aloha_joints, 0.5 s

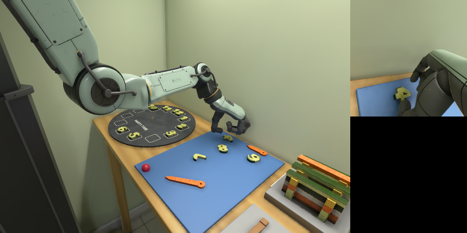R joints -63 13 77 -33 -69 60, 419 456 894, 3 0 -100, 99 15 3, 27, tips 22 24 129, 22 89 130, 8 52 89, -13 49 79. Torso joints 827. Base. Camera 415 -185 1270, -28 85 -44, 95 32 0
[-1.097, 0.228, 1.352, -0.573, -1.210, 1.053, 0.24, 0.022, 0.024, 0.129, 0.022, 0.089, 0.130, 0.008, 0.052, 0.089, -0.013, 0.049, 0.079, 0.827, 0.000, 0.000, 0.000]

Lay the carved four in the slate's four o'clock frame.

[-1.082, 0.214, 1.285, -0.559, -1.091, 1.014, 0.24, 0.022, 0.024, 0.129, 0.022, 0.089, 0.130, 0.008, 0.053, 0.090, -0.013, 0.049, 0.080, 0.827, 0.000, 0.000, 0.000]
